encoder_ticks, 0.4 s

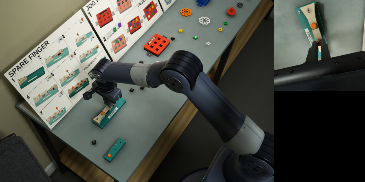R joints 0 60 59 0 61 95, 644 0 55, 0 0 -100, 100 -8 0, 10. Torso joints 524. Base. Camera 195 517 1177, 28 -47 -84, -86 -52 0
2048,2733,2714,2045,2741,3125,10,524,0,0,2048

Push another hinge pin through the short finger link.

2047,2743,2716,2045,2730,3126,0,524,0,0,2048
